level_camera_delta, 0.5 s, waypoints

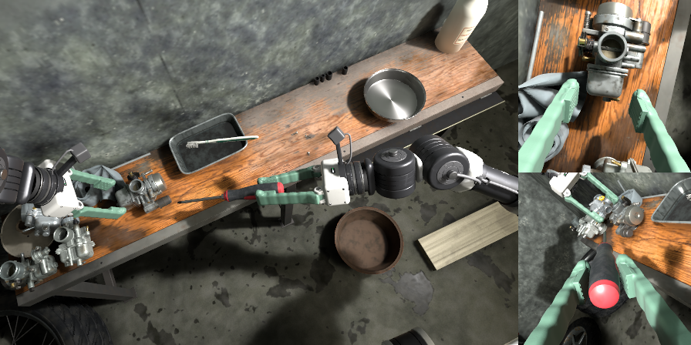R -25 679 227, -98 20 -6, 7 58 81, 27. L -362 728 232, 31 94 15, 46 -1 -89, 58. Camera 805, -5 93 37, 100 5 0

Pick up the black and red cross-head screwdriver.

R500499502390523493473 L508525505500500500500
